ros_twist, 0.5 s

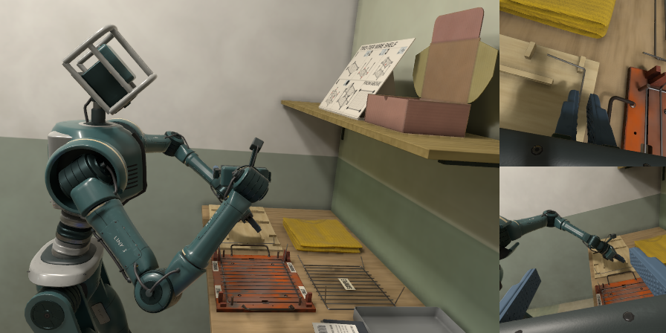R 417 -148 442, -1 100 -9, 100 1 0, 110. L 575 366 90, 67 4 -74, 5 -100 -1, 12. Base. Camera 285 -1214 691, 14 97 -21, 99 -13 9

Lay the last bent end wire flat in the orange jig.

right_twist: {linear: {x: 0.000, y: 0.000, z: 0.000}, angular: {x: 0.00, y: 0.00, z: 0.00}}
right_gripper: {position: 0.110}
left_twist: {linear: {x: -0.012, y: 0.002, z: -0.015}, angular: {x: 0.00, y: 0.03, z: 0.00}}
left_gripper: {position: 0.012}
cmd_vel: {linear: {x: 0.000, y: 0.000}, angular: {z: 0.000}}
